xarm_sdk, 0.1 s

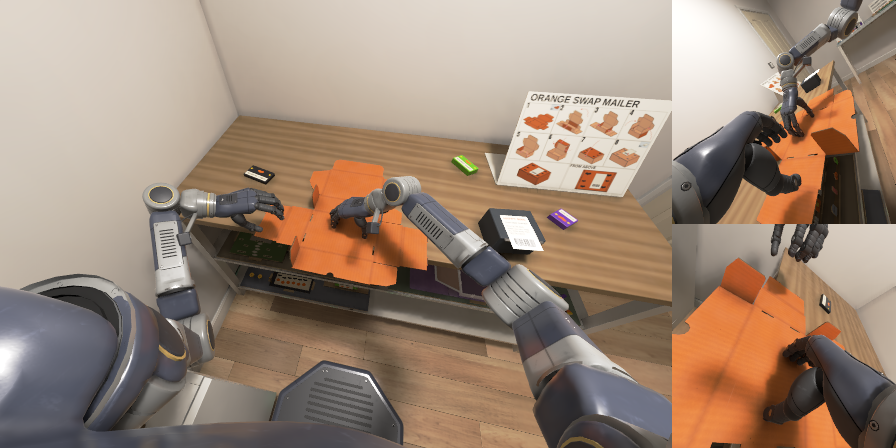R 536 62 16, 1 1 -100, 24 97 1, 84, tips 15 -3 124, 21 96 125, 4 97 125, -13 97 122, -28 98 106. L 456 272 102, 23 -46 -86, -39 77 -51, 60, tips 15 -9 124, 21 -84 125, 4 -84 125, -12 -85 121, -28 -87 109. Base. Head 12 53. Camera 103 15 615, 59 12 -80, 20 -98 0
right.set_servo_cartesian([535.8, 61.9, 16.3, 179.3, 0.7, 166.0])
right.set_gripper_position(746)
right.move_thumb(14.7, -2.9, 124.0)
right.move_index(21.1, 96.2, 124.9)
right.move_middle(3.7, 96.7, 124.9)
right.move_ring(-12.5, 96.7, 121.9)
right.move_little(-27.8, 97.6, 105.8)
left.set_servo_cartesian([455.7, 271.9, 102.3, -149.4, 0.0, -153.4])
left.set_gripper_position(534)
left.move_thumb(14.9, -9.1, 124.0)
left.move_index(21.0, -84.5, 125.3)
left.move_middle(4.2, -84.4, 125.1)
left.move_ring(-12.2, -84.9, 121.3)
left.move_little(-27.5, -87.2, 108.8)
base.move(0.0, 0.0, 0.0)
head.move(11.6, 52.8)

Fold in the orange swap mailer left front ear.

right.set_servo_cartesian([533.5, 61.5, 4.7, 180.5, 0.1, 165.6])
right.set_gripper_position(771)
right.move_thumb(19.2, -1.2, 124.9)
right.move_index(21.1, 96.3, 124.9)
right.move_middle(2.0, 104.9, 125.3)
right.move_ring(-12.5, 96.9, 121.8)
right.move_little(-27.7, 97.8, 106.1)
left.set_servo_cartesian([470.0, 318.4, 73.7, -142.7, -0.3, -153.4])
left.set_gripper_position(536)
left.move_thumb(15.5, -9.4, 124.1)
left.move_index(21.0, -84.6, 125.3)
left.move_middle(4.2, -84.8, 125.3)
left.move_ring(-12.2, -84.8, 121.2)
left.move_little(-27.6, -87.8, 109.7)
